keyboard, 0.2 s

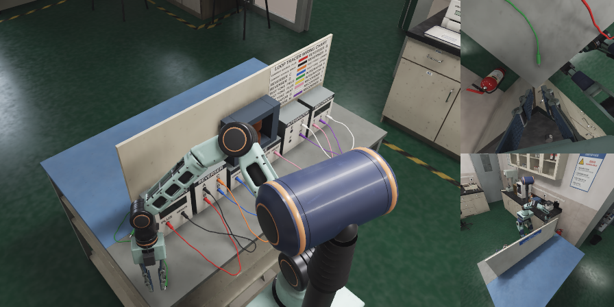R -234 1169 598, 5 97 -26, 98 0 21, 24. Base. Camera 2096, 0 70 71, 100 0 0

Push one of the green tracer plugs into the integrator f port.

B -10 -27 0.0
